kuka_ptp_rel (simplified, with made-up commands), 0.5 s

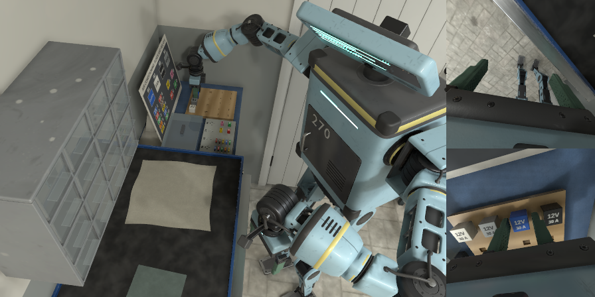R joints 50 85 -83 59 110 -54 -2, 245 -741 22, -1 0 -100, -50 -87 0, 39. L joints 94 46 -84 111 90 -95 65, 415 207 251, 0 0 -100, 0 -100 0, 110. Torso joints 518. Base. Camera 727 544 1098, -31 -61 -73, -91 41 5

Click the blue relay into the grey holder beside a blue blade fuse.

R: PTP_REL {A1 -0.02, A2 -0.70, A3 0.03, A4 -1.10, A5 0.16, A6 -0.62, A7 -0.48}
R: GRIP(0.0)
